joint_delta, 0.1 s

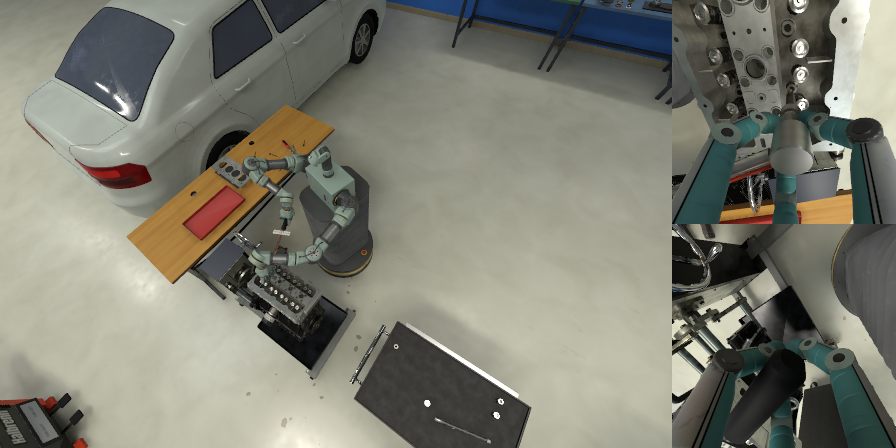R joints 119 17 -117 138 105 -78 8, 358 -70 931, 24 -2 -97, -66 73 -18, 4, tips 0 -7 146, 9 6 146, -12 3 147. L joints 90 22 -69 60 121 -129 -58, 655 200 996, 11 1 -99, 74 67 9, 15, tips 0 24 145, 10 -5 145, -10 -3 146. Torso joints 321. Base. Camera 572 947 2515, -25 -43 -87, -78 62 -9

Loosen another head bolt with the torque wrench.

R509439511507506517606496t500504498i499500500m505495497 L498500506501501490463513t499465479i473522474m531524468
